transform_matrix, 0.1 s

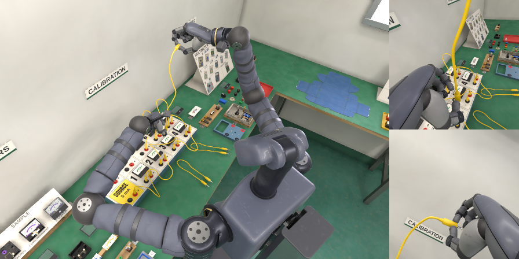R 578 -62 678, 49 44 -75, 72 29 63, 0, tips 18 36 106, 19 57 107, 7 45 62, -10 43 56, -22 42 51. L 538 10 328, -17 -47 -86, -90 42 -5, 12, tips 17 -28 106, 17 -66 108, 6 -43 74, -10 -40 66, -22 -39 59. Base. Camera -99 463 1178, 48 -48 -73, -63 -77 9
right matrix: -0.496 0.717 0.489 0.578 0.851 0.290 0.438 -0.062 0.172 0.634 -0.754 0.678; gripper: 0.000; thumb: 0.018 0.036 0.106; index: 0.019 0.057 0.107; middle: 0.007 0.045 0.062; ring: -0.010 0.043 0.056; little: -0.022 0.042 0.051
left matrix: -0.390 -0.905 -0.170 0.538 -0.773 0.422 -0.474 0.010 0.501 -0.054 -0.864 0.328; gripper: 0.012; thumb: 0.017 -0.028 0.106; index: 0.017 -0.066 0.108; middle: 0.006 -0.043 0.074; ring: -0.010 -0.040 0.066; little: -0.022 -0.039 0.059
base: 0.000 0.000 0.000

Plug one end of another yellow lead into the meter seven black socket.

right matrix: -0.496 0.717 0.490 0.577 0.851 0.290 0.438 -0.062 0.172 0.634 -0.754 0.678; thumb: 0.018 0.044 0.102; index: 0.021 0.047 0.101; ring: -0.010 0.042 0.056; little: -0.022 0.042 0.052
left matrix: -0.390 -0.905 -0.171 0.535 -0.772 0.423 -0.474 0.003 0.501 -0.054 -0.864 0.327
